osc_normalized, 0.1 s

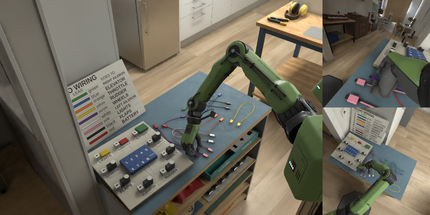R 389 -313 891, -23 27 -94, 71 70 3, 9, tips 17 30 107, 18 64 108, 6 44 74, -10 40 66. Base. Camera 562 558 1941, -3 -75 -66, -100 7 -4

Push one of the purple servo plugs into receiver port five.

[0.001, -0.001, -0.022, -0.024, -0.006, -0.010, 0.82, 0.000, 0.000, 0.000, 0.000, 0.000, 0.000, 0.000, 0.000, 0.000, 0.000, 0.000, 0.000, 0.000, 0.000, 0.000]
